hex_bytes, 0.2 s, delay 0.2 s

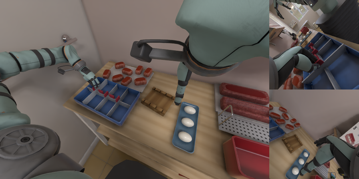R 104 188 178, 0 100 0, 43 0 90, 81, tips 13 -10 103, 18 89 104, 3 90 105. L -247 413 407, 7 100 -5, -88 8 46, 2, tips 13 -32 104, 18 -46 106, 4 -47 105. Base. Head 26 41. Camera 490, -4 74 67, 100 6 0

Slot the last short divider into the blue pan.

7FD7FA7FE8008008000008008008008008008008008008007FF80683D800800800FFF800800800800800800800800800800800800800800
